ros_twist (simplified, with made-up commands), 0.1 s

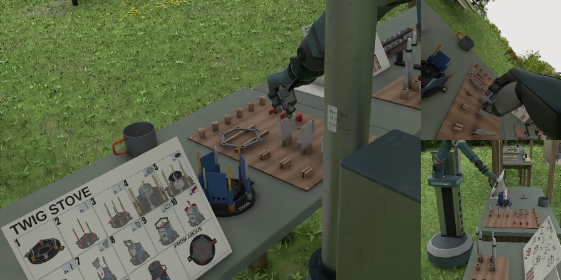R 265 605 211, 20 12 -97, 13 98 15, 14, tips 15 32 124, 21 61 125, 4 61 125. Base. Camera -480 -154 737, 50 72 -49, 79 -61 -10

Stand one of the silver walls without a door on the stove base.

twist: {linear: {x: 0.000, y: 0.000, z: 0.000}, angular: {x: 0.00, y: 0.00, z: 0.00}}
gripper: {position: 0.014}
thumb: {thumb_x: 0.000, thumb_y: 0.000, thumb_z: 0.000}
index: {index_x: 0.000, index_y: 0.000, index_z: 0.000}
middle: {middle_x: 0.000, middle_y: 0.000, middle_z: 0.000}
cmd_vel: {linear: {x: 0.294, y: 0.003}, angular: {z: 0.21}}
